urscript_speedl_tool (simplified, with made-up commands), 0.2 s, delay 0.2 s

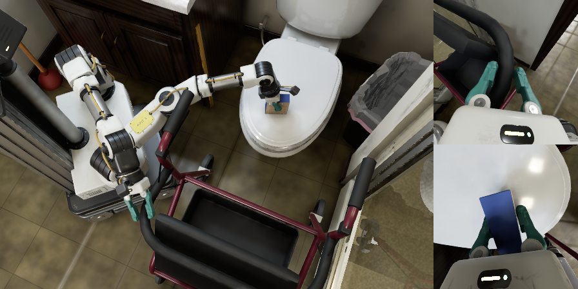R 173 1182 645, 34 94 -2, -5 0 -100, 34. L -231 946 192, 27 54 -80, -94 34 -8, 27. Camera 1687, -4 93 38, 100 4 0

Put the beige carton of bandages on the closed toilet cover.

right: speedl(in_tool([0.001, 0.000, 0.004, 0.00, 0.00, 0.00]), a=5)
right: rq_move(13)
left: speedl(in_tool([0.000, 0.000, 0.000, 0.00, 0.00, 0.00]), a=5)
left: rq_move(255)
